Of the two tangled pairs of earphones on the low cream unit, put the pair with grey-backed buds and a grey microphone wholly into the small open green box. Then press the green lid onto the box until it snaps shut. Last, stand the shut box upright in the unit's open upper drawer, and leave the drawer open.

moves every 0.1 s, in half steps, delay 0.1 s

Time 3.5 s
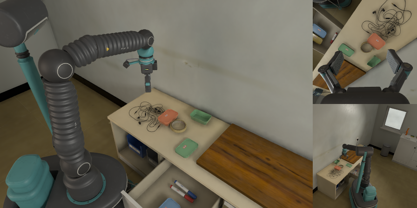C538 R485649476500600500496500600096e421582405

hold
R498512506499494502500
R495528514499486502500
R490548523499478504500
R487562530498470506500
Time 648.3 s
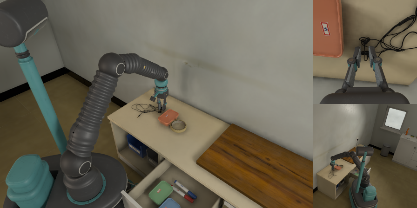C538 R501715517499600500414500551018e452607450

hold
hold
hold
R501502506
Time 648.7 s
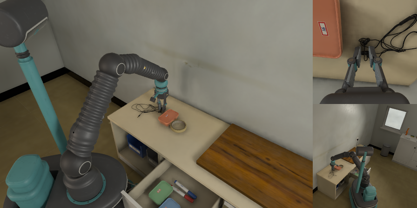C538 R501716517500600500414500551018e453607450

R500506510
R498512509
R498512503501500498510
R500508500501500498509
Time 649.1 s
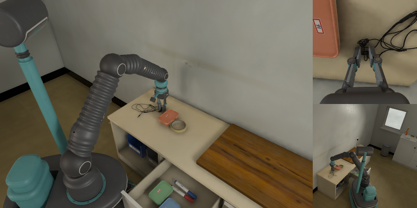C538 R501718518500600500414500551018e453608452

hold
R500502500
hold
hold
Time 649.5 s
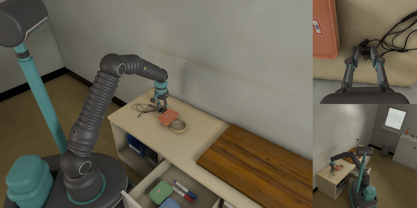C538 R501718518500600500414500551027e453609452

R500500500
R500492500
R500482500
R498474499
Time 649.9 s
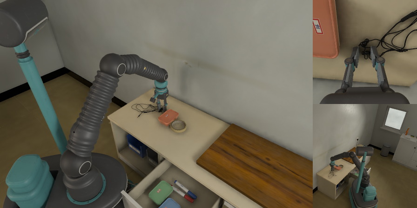C538 R501717518500600500414500551027e453608452

R500474500
R500474500
R500472500
R500468500
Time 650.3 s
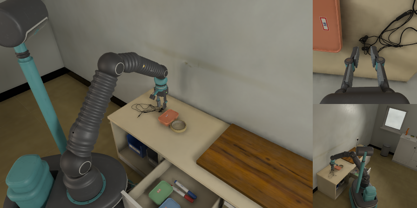C538 R500712518500600500414500551027e452607450

R500468500
R500478500
hold
hold
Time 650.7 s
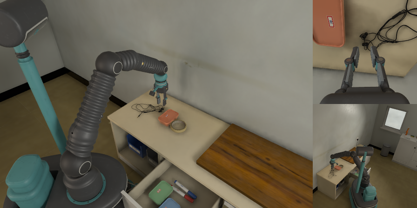C538 R501706518500600500414500551027e450605448

hold
R492500497500510500489
R485500496500520500500
R476500495500528500500
R472502494500532500500
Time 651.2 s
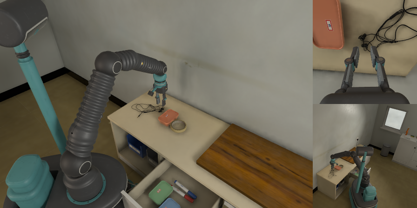C538 R499706518500600500418500557027e449604448

R469502494500536500500
R469502494500536500500
R469502494500536500500
R469502494500536500500
